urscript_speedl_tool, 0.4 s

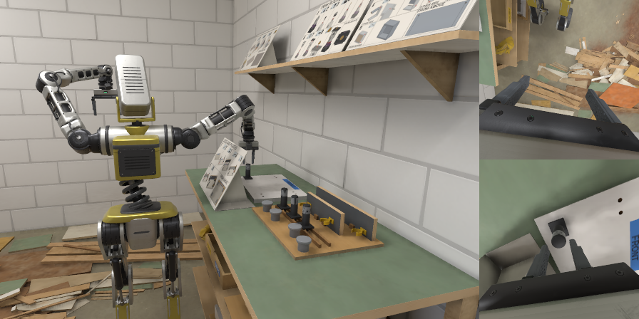R 53 409 1748, 0 100 -1, 100 0 8, 41. L -674 125 1608, 0 100 0, -96 0 -27, 110. Base. Camera 1371, 0 22 98, 100 -1 0

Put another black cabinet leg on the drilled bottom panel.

speedl(in_tool([-0.104, 0.033, -0.153, 0.02, -0.04, -0.10]), a=5) # right
rq_move(122) # right
speedl(in_tool([0.000, 0.000, 0.000, 0.00, 0.00, 0.00]), a=5) # left
rq_move(0) # left
set_base([0.000, 0.000, 0.000])
